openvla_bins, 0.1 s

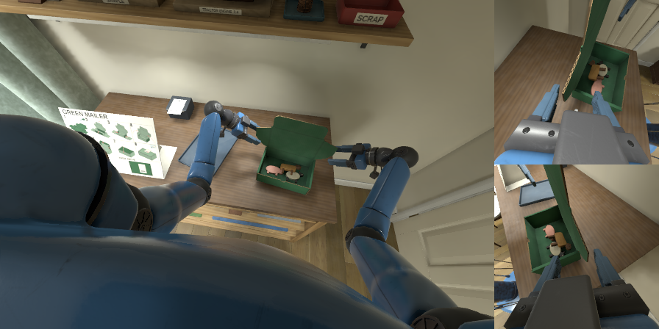R 367 -38 782, -64 -7 77, 55 -74 39, 64. L 45 -131 836, 77 34 54, -6 88 -46, 64. Base. Camera 833, 0 -49 -87

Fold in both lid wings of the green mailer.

125 128 131 128 128 128 68 130 129 130 128 128 128 66 128 128 128
